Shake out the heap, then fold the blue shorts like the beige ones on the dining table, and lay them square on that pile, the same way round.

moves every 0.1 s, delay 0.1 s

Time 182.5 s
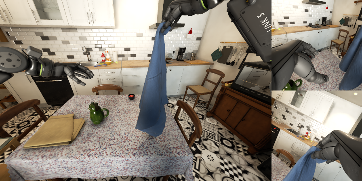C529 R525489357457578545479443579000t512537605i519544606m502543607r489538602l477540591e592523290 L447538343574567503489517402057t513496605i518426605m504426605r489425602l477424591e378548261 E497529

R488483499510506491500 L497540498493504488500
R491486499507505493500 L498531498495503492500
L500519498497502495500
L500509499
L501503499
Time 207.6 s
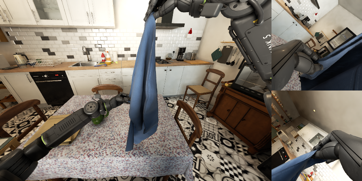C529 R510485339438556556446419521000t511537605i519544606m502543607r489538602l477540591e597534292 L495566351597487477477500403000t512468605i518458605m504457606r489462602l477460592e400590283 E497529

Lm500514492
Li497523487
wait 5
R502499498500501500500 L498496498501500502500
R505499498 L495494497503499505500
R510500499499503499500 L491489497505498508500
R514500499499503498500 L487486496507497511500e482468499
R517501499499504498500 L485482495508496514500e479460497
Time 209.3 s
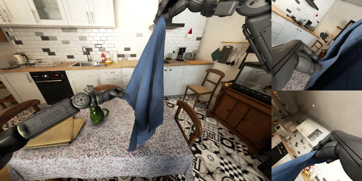C529 R518486339444558559445421527000t511537605i519544606m502543607r489538602l477540591e602534288 L488558349598514484482509402000t512468604i518458605m504457606r489462602l477460592e390571281 E497529

R520504499499505498500 L485475493511495518500
R520504499499505498500 L487475493511495518500
R520505499499505498500e511501489 L488474493511495518500
R519505499498505497500 L490474492510495518500
R519505499498505497500 L491473492510495518500
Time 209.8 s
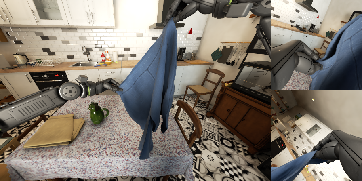C529 R526488340451561562445423532000t511537605i519544606m502543607r489538602l477540591e606535285 L482549347592538494485520403000t512468604i518458605m504457606r489462602l477460592e386556277 E497529

R519504498498505498500 L492473492510495518500
R519505499497506498500 L494473492510494517500
R519506499497506499500 L496473492510493517500
R518506499496505499500 L497473491510492517500e504471495
R518507499496505500500 L497472491509491517500
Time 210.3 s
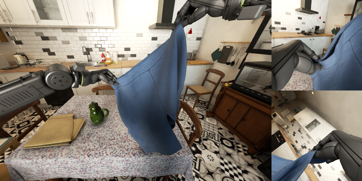C529 R534491340457564563445426538000t511537605i519544606m502543607r489538602l477540591e609536281 L478540345581559507487529405000t512467604i518458605m504457606r489462602l477460592e385546274 E497529

R518507499495505500500 L497471491509490517500
R518508499495505500500 L497471491509489516500
R518509499495505499500 L497470490509489516500
R517510498496505499500 L498470490509489516500
R517510498496505499500 L498470489508489516500
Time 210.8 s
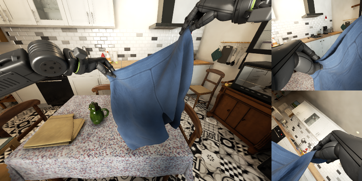C529 R541494340461568562448428546000t511537605i519544606m502543607r489538602l477540591e612537278 L477530343564573524491538408000t512467604i518458605m504457606r489462602l477460592e387535272 E497529

R517510498495505500500 L499469489508489516500
R517511498495505500500 L499469489508489517500
R517511498495505500500 L500469489509490517500
R516512498496506499500 L500468489509490517500e518469495
R516512498496506499500 L500468489509490516500e519469494
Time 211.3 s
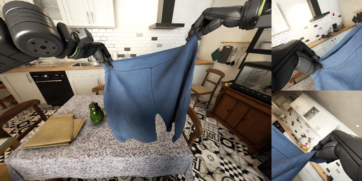C529 R548499340465572560451431554000t512537605i519545606m502543607r489538602l477540591e615540275 L476519340542582540495546411000t513467604i518458605m504457606r489462602l477460592e393524272 E497529

R515511498496505499500 L501469489508490515500e519467490
R514511498496504500500 L501472490508490514500e519467487
R511509498496503500500 L501477491506492512500e517471486
R508507498497503500500 L500481493505494509500e514477487
R505504498 L500488495503496506500
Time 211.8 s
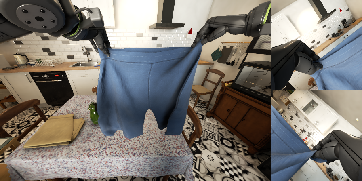C529 R554504340469575558454435560000t512537605i519545606m502543607r489538602l477540591e618542271 L475508337519583553496554416000t513467604i518459605m503457606r489462602l477460592e399512268 E497529

hold
L498497498
hold
hold
hold
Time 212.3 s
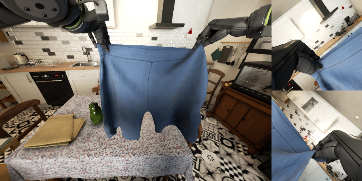C529 R555505340470576558455436562000t512538605i519545606m502543607r489539603l477540591e618542270 L475505336513582555496556417000t513467604i518458605m503457606r489462602l477460592e402508266 E497529

hold
L499499498
hold
hold
hold
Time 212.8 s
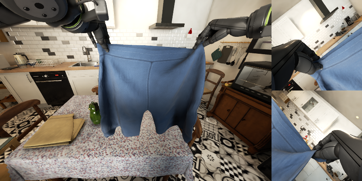C529 R555505340470576558455436562000t512538605i519545606m502543607r489539603l477540591e618542270 L475505336513582555496556417000t513467604i518458605m503457606r489462602l477460592e402508266 E497529

hold
hold
hold
hold
hold
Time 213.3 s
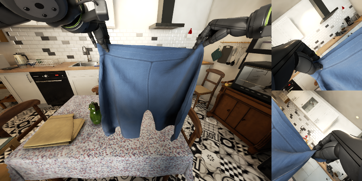C529 R555505340470576558455436562000t512538605i519545606m502543607r489539603l477540591e618542270 L475505336513582555496556417000t513467604i518458605m503457606r489462602l477460592e402508266 E497529

hold
hold
hold
hold
hold
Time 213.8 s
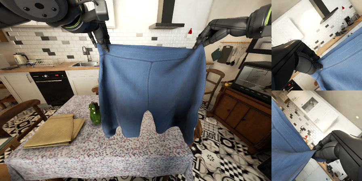C529 R555505340470576558455436562000t512538605i519545606m502543607r489539603l477540591e618542270 L475505336513582555496556417000t513467604i518458605m503457606r489462602l477460592e402508266 E497529

hold
hold
hold
hold
hold
